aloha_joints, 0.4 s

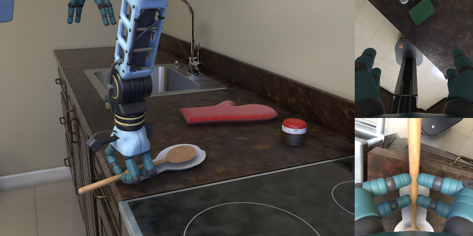R joints 46 108 -126 125 -155 18 174, 108 -402 5, 9 11 -99, 45 88 13, 5, tips 19 -10 107, 19 11 107, -19 10 107, -19 -11 107. L joints 122 -8 -125 72 -45 69 -30, 470 -68 295, 0 0 -100, 0 -100 0, 112, tips 19 66 131, 19 -66 131, -19 -66 131, -19 66 131. Torso joints 905. Camera -512 -791 406, 86 38 -34, 41 -91 0
[2.125, -0.131, -2.184, 1.257, -0.777, 1.205, -0.517, 1.00, 0.019, 0.066, 0.131, 0.019, -0.066, 0.131, -0.019, -0.066, 0.131, -0.019, 0.066, 0.131, 0.810, 1.879, -2.203, 2.188, -2.702, 0.310, 3.033, 0.05, 0.019, -0.010, 0.107, 0.019, 0.011, 0.107, -0.019, 0.010, 0.107, -0.019, -0.011, 0.107, 0.905]

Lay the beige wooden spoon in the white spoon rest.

[2.125, -0.131, -2.184, 1.257, -0.777, 1.205, -0.517, 1.00, 0.019, 0.066, 0.131, 0.019, -0.066, 0.131, -0.019, -0.066, 0.131, -0.019, 0.066, 0.131, 0.812, 1.880, -2.204, 2.189, -2.704, 0.310, 3.034, 0.15, 0.019, -0.016, 0.107, 0.019, 0.017, 0.107, -0.019, 0.016, 0.107, -0.019, -0.017, 0.107, 0.905]
